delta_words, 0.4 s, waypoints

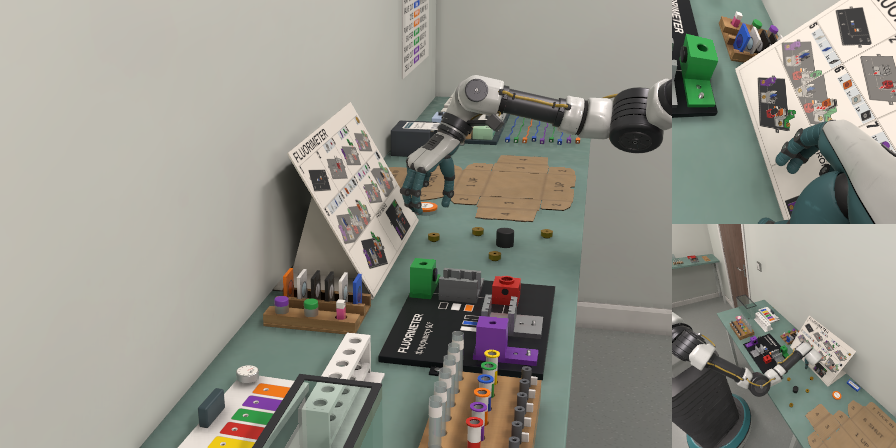R 173 578 1718, 0 100 -1, -88 0 -48, 52, tips 15 13 124, 23 80 126, 7 80 125, -10 40 66, -21 39 60. Base. Camera 670, -1 34 94, 100 3 0

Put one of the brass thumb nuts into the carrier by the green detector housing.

R right 12 down 26 away 68 cw 14 open 1t500500500i500500500m500500500r500500499l500500500 B500500500
